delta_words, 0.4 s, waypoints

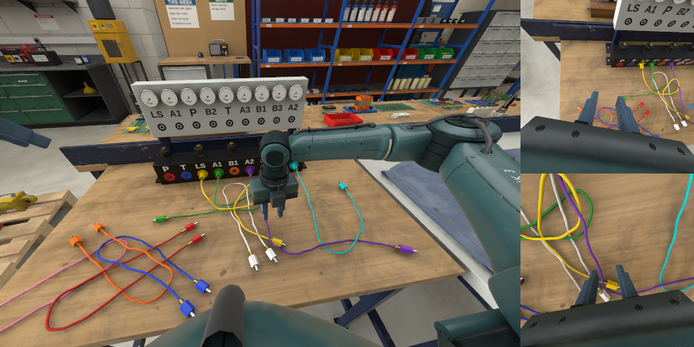R 35 394 306, 2 100 -1, 98 -2 22, 32. L -424 154 286, 7 83 55, 99 0 -12, 32. Base. Camera 455, 0 63 77, 100 0 0

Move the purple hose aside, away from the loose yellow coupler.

R left 17 down 37 away 4 ccw 2 tipleft 1 L right 0 B500500500
